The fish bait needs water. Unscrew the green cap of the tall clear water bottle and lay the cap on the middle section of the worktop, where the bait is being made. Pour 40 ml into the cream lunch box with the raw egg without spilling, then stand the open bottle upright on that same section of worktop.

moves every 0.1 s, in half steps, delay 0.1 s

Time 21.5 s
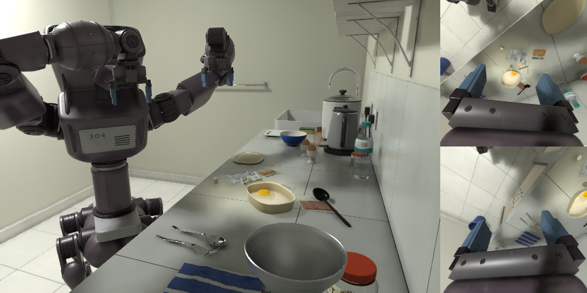C515 R431532492500600500592500539094e366500437 L498526559500600501592500539094e502515637

hold
L506504500499500498500
L518508499500500492500
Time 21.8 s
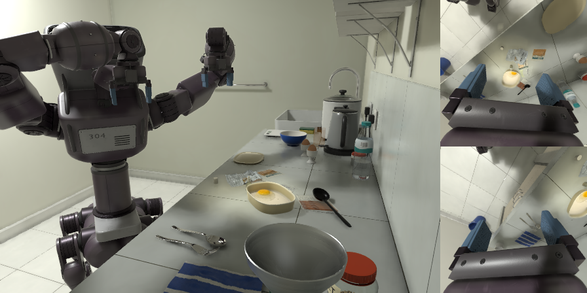C515 R431532492500600500592500539094e366500438 L498526559500600501592500539094e502515637

L537516498498502484500
L555524497497502476500
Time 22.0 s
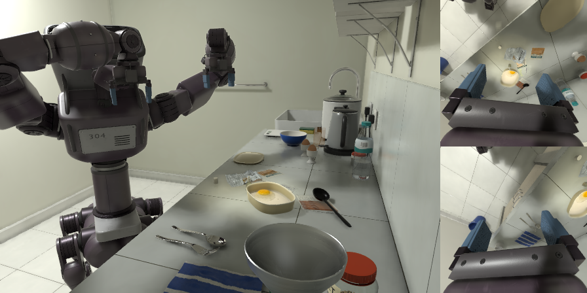C515 R431532492500600500592500539094e366500437 L501527559503600500592497539094e502516638

L577532495497504468500
L596540494495504460500
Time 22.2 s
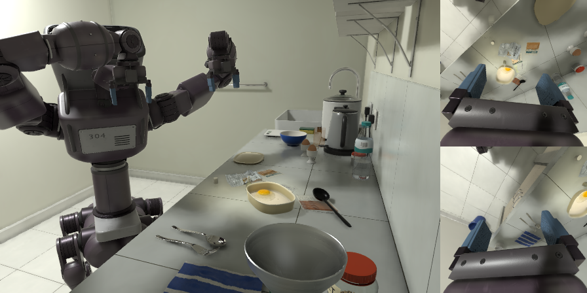C515 R431532492500600500592500539094e366500437 L505529558510600499592491538094e503517638

L610546494497506453500
L615548495499508451500
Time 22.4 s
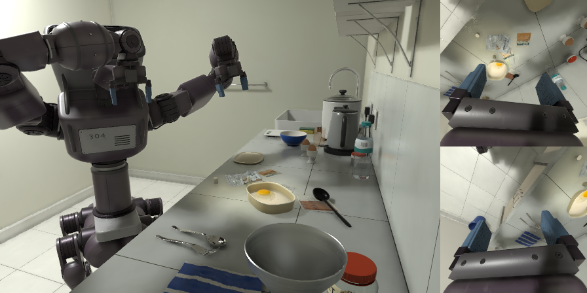C515 R431532492500600500592500539094e366500438 L517534557526596497590477537094e503520639

L615548495503512451500
L611546496506514455500e506538507
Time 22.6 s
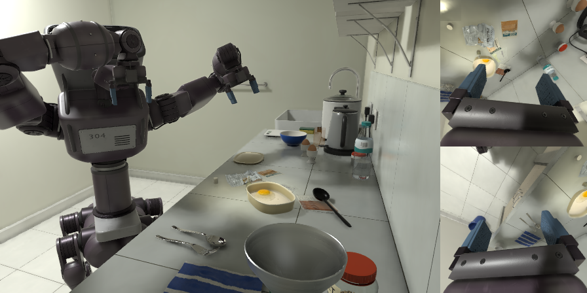C515 R431532492500600500592500539094e366500437 L529539556542591496586462534094e503524640

L605544496511518457500e511542503
L598544495515520458500e516552500
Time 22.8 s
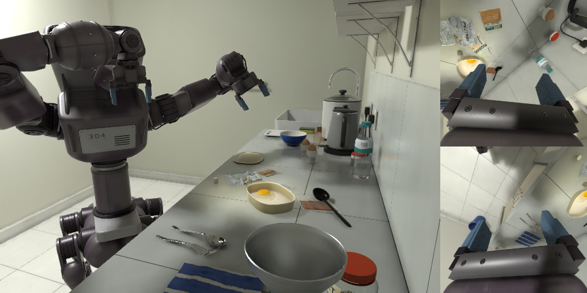C515 R431532492500600500592500539094e366500438 L540544556555583495581448528094e503527641

L590544495520522461500e512544499
L586542495523524464500
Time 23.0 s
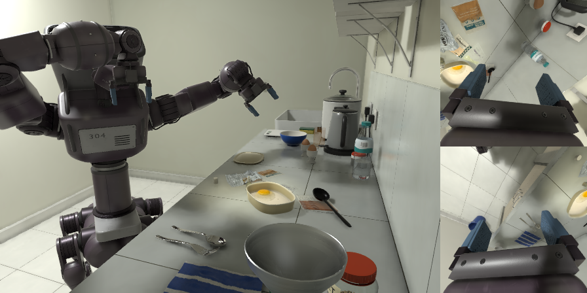C515 R431532492500600500592500539094e366500438 L549548555566575495575436519094e505532641

L580538496529528469500
L574536498531530470500e506518498
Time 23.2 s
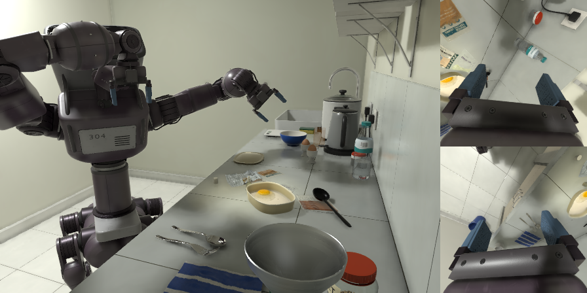C515 R431533492500600500592500539094e366501437 L558552554574567495568427507094e506535641

L568538498536530473500e511520495
L565538496541530474500
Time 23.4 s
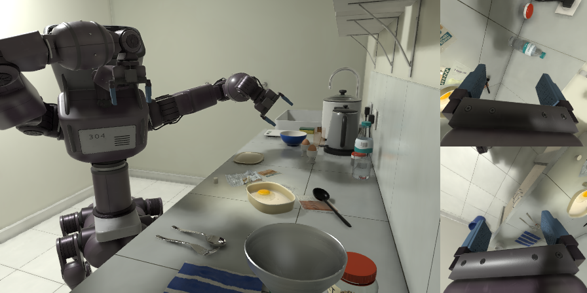C515 R431532492500600500592500539094e366501437 L565556554579560494560420492094e506536641

L565538494543530475500e510500491
L563536495543530475500e512514490
